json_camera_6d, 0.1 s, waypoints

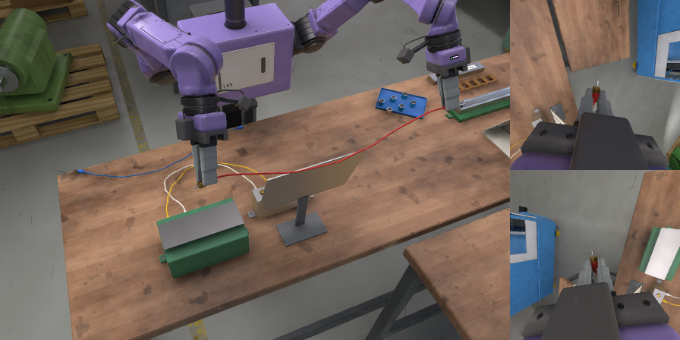R -92 13 769, 5 96 26, -61 -17 77, 12. L 434 -149 902, 28 90 35, -2 37 -93, 12. Base. Camera 1069, -1 -65 -76
{"right": {"position": [-0.092, 0.013, 0.769], "rotation": [-0.787, 0.199, -0.584, -0.615, -0.174, 0.769], "gripper": 0.012}, "left": {"position": [0.434, -0.149, 0.902], "rotation": [0.960, -0.253, -0.120, -0.021, 0.365, -0.931], "gripper": 0.012}, "base": [0.000, 0.000, 0.000]}

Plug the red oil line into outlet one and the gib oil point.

{"right": {"position": [-0.092, 0.006, 0.768], "rotation": [-0.786, 0.200, -0.585, -0.616, -0.180, 0.766], "gripper": 0.000}, "left": {"position": [0.434, -0.156, 0.897], "rotation": [0.960, -0.253, -0.120, -0.020, 0.365, -0.931], "gripper": 0.000}, "base": [0.000, 0.000, -0.001]}
